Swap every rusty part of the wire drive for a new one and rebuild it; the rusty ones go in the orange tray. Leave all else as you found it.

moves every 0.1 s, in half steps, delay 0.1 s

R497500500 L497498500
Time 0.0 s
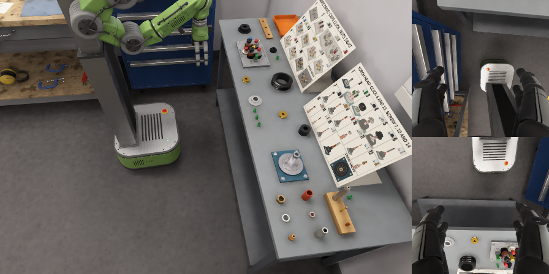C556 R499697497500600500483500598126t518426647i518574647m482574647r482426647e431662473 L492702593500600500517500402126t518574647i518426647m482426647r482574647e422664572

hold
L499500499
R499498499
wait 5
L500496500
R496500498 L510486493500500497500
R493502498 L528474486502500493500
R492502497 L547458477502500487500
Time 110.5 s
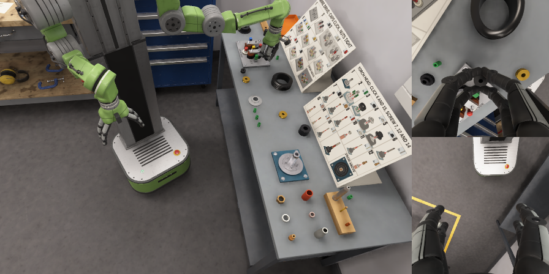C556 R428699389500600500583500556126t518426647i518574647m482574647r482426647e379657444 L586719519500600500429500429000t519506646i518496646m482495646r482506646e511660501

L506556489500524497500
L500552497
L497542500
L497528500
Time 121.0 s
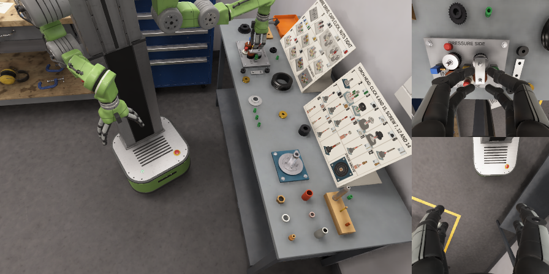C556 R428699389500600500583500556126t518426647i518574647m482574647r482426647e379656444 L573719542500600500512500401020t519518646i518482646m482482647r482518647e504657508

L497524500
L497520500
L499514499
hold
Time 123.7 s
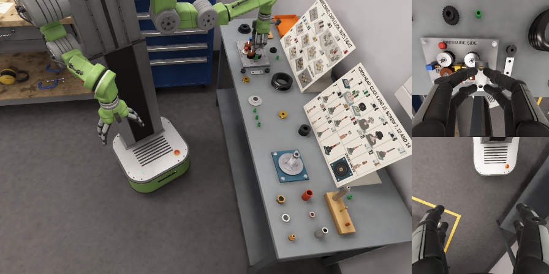C556 R428700389500600500583500556126t518426647i518574647m482574647r482426647e379656444 L574713534500600500512500401009t519512645i518487645m482487646r482514646e503656504

Re500502500 L509522393e489506464
L507522394
L505530404
L504540418
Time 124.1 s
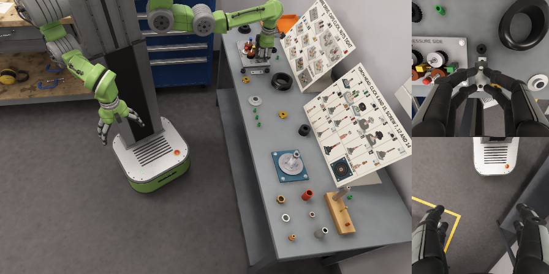C556 R428699389500600500583500556126t518426647i518574647m482574647r482426647e379656444 L576717511500600501512501401009t519512645i518487645m482487646r482514646e501657497

L503552449
L500560479
L499554496
L497544500
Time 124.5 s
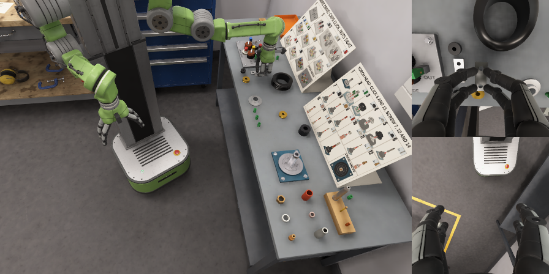C556 R428700389500600500583500556126t518426647i518574647m482574647r482426647e379656444 L577728499499600500512501401009t519512645i518487645m482487646r482514646e501660493

L499530501
L499518501i500515493
L499508501t500494497i500511495m500512494r500486494
Lt500501500i500502499m500503498r500496498
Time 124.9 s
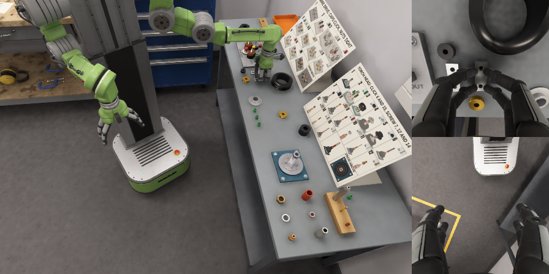C556 R428699389500600500583500556126t518426647i518574647m482574647r482426647e379656444 L578735499500600500512500401009t519512645i518487645m482487646r482514646e502662493

Lt500506501i500495501m500496500r500503500
Lt500507501i500494501m500494501r500504500
L497500500i500494502m500493502r500505501
Lt500503501i500497501m500496501
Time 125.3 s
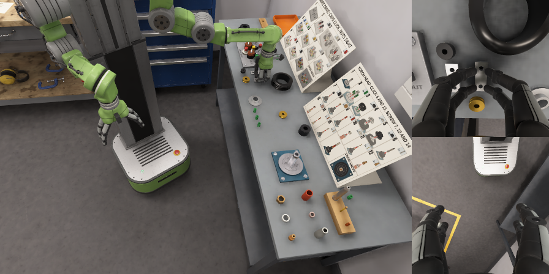C556 R428700389500600500583500556126t518426647i518574647m482574647r482426647e379656444 L578736499500600500512500401016t519516646i518485646m482485646r482515646e501663493

L497496500m500499500
L499484501t500499500r500501500
L499468501t500502500i500497500m500497500r500503500
L499450501t500505500i500494500m500494500r500505500
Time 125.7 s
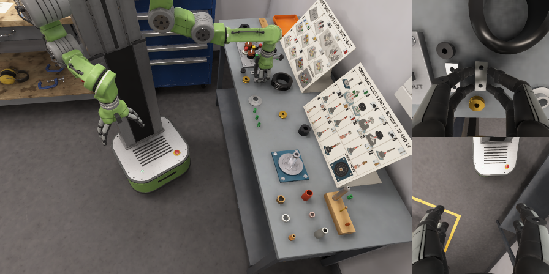C556 R428700389500600500583500556126t518426647i518574647m482574647r482426647e379656444 L577735499500600500512500401021t519519647i518482647m482482647r482519647e501662493

L496438504m500495500
L489434523
L482438549
L476454575500500503500
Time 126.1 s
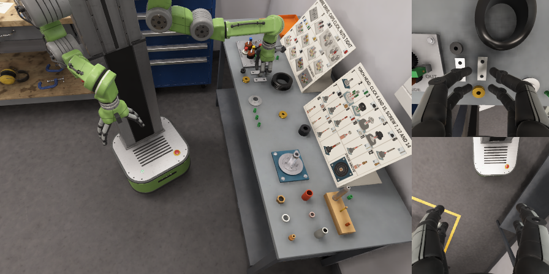C556 R428700389500600500583500556126t518426647i518574647m482574647r482426647e379656444 L577723501501600500512500401031t519524647i518476647m482477647r482524647e500658494

L469470595e494498527
L466478603498500504500
L466478603
L468476599501500504500
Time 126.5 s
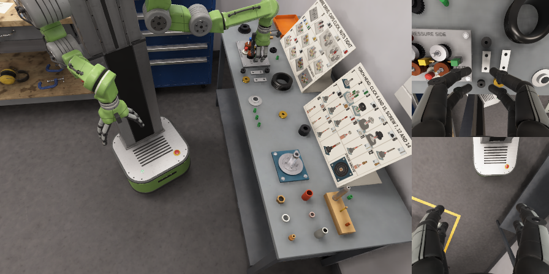C556 R428700389500600500583500556126t518426647i518574647m482574647r482426647e379657444 L571716520499600499512499401032t519524647i518476647m482476647r482524647e497657499

L470482589
L475498568
L483518544501500501500
L492522524
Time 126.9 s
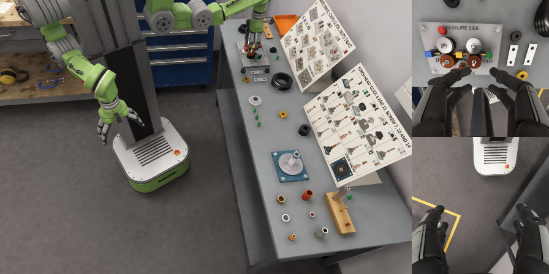C556 R428699389500600500583500556126t518426647i518574647m482574647r482426647e379656444 L565713538497600499512499401032t519524647i518476647m482476647r482524647e497655505

L497520508
L497512500
hold
hold
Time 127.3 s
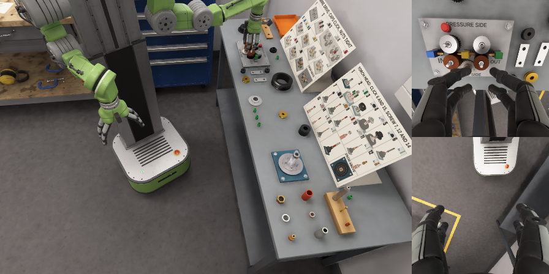C556 R428699389500600500583500556126t518426647i518574647m482574647r482426647e379656444 L564717541497600499512500401032t519524647i518476647m482476647r482524647e498657506

hold
L499514499
L499528499
L499534499
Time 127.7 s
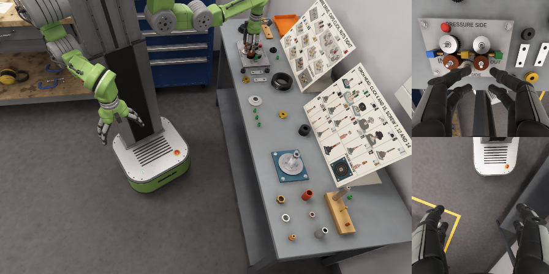C556 R428699389500600500583500556126t518426647i518574647m482574647r482426647e379656444 L564718541497600500512500401032t519524647i518476647m482476647r482524647e498657506

L499532499
L499526499
L497518500
L497508500
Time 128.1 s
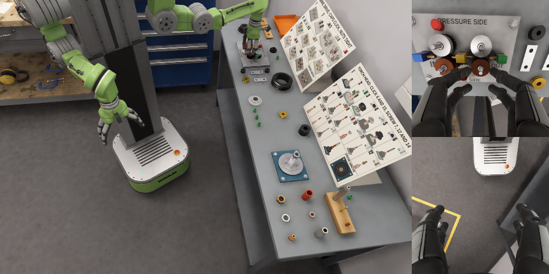C556 R428699389500600500583500556126t518426647i518574647m482574647r482426647e379656444 L564726541496600499512500401032t519524647i518476647m482476647r482524647e498660506

hold
hold
Li500503500m500503500r500496500
Li500505500m500505500r500494500
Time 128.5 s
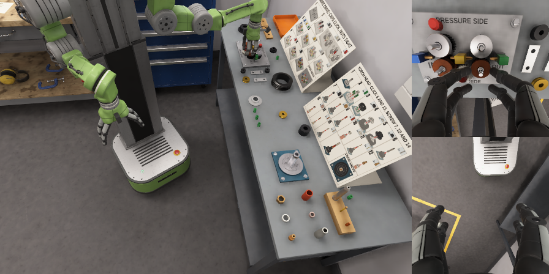C556 R428699389500600500583500556126t518426647i518574647m482574647r482426647e379656444 L564727541497600500512500401032t519524647i518476647m482476647r482524647e498661506

hold
L499500499i500500499m500505500r500494500
Lm500505500r500495500
Li500502500m500502500r500498500
